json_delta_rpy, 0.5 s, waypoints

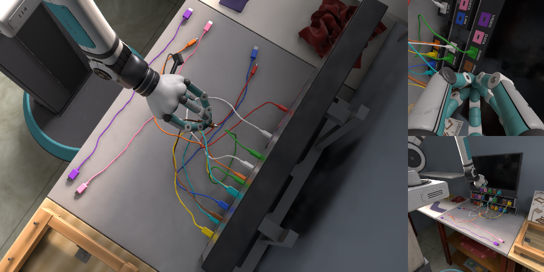R 624 -28 331, 85 8 -52, 47 -56 68, 4, tips 0 -17 145, 5 -7 143, 4 4 144, -6 4 144, -16 -1 145. Base. Camera 748 -245 1274, -11 19 -98, 85 53 1

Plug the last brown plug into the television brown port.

{"arm": {"position": {"x": 62.9, "y": -37.8, "z": -40.1}, "rotation": {"roll": 0.2, "pitch": -2.6, "yaw": -12.7}, "grip": 0.05, "thumb": {"thumb_x": 0.0, "thumb_y": 17.4, "thumb_z": -11.0}, "index": {"index_x": -19.5, "index_y": 11.0, "index_z": -16.5}, "middle": {"middle_x": -14.4, "middle_y": -17.8, "middle_z": -18.5}, "ring": {"ring_x": 15.5, "ring_y": -17.5, "ring_z": -17.5}, "little": {"little_x": 26.5, "little_y": 0.5, "little_z": -17.5}}, "base": {"forward": 0.1, "left": 0.0, "turn_left": 0.0}}
